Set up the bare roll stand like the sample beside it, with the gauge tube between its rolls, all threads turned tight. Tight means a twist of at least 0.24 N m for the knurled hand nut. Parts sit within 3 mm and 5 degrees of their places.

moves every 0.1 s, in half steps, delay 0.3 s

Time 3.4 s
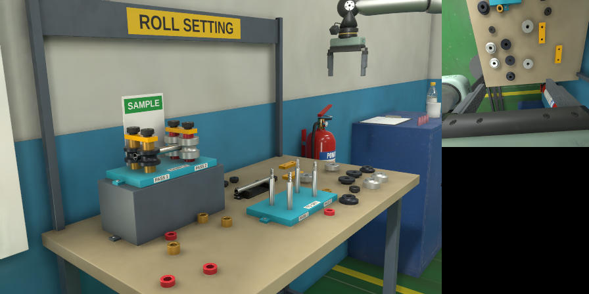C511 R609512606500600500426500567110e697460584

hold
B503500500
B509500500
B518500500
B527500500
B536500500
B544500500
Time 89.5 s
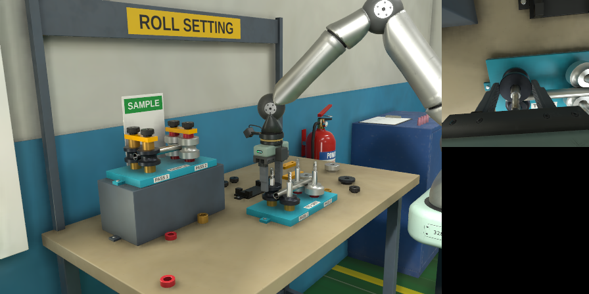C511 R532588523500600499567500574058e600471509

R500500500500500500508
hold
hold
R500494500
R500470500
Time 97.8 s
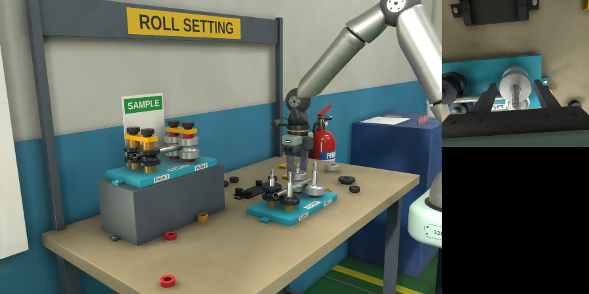C511 R556586549500600500567500574066e613466515

R504434507
R513408520
R530412543
R548438571
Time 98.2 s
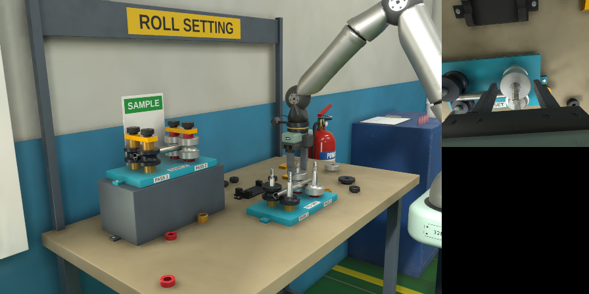C511 R556580549500600500567500575066e617464512

R559470593e524500523
R565496601e516508540
R567514602
R565524598
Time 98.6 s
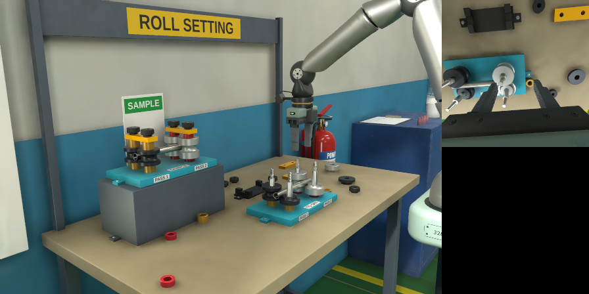C511 R563564561500600500567500574066e625461511

R563532599500500500503
R563538599
R564544597
R562546593e511538569
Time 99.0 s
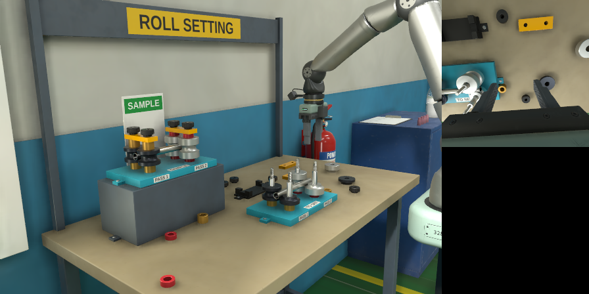C511 R576566581500600500567500574066e625464519

R562550593e513542572
R561554592e512548571
R554554584e511550566
R547554574e511550562
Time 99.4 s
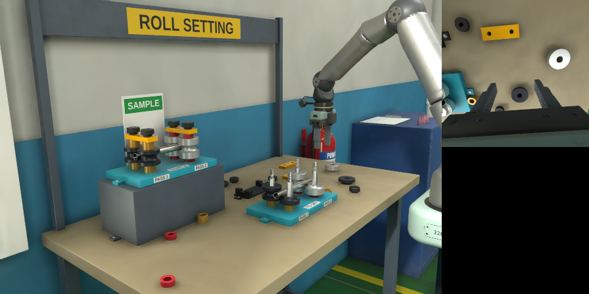C511 R589576603500600499567501575069e626471534

R535550556
R522542534
R511528517
hold
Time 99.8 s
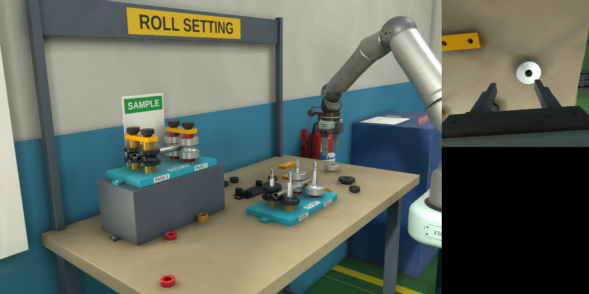C511 R603589623500600499567501574069e629484552

R500502500
hold
R500500500
R500508500
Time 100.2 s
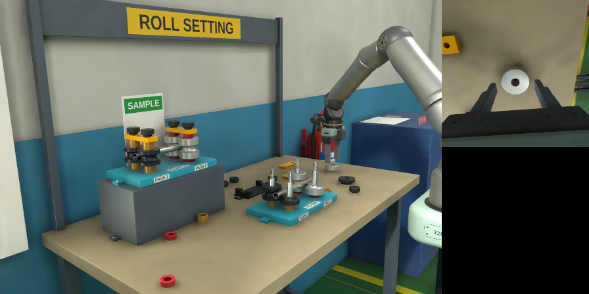C511 R605594627500600500567500575069e629487554

R500524500500502500500
R500532500
R500528500
R500518500
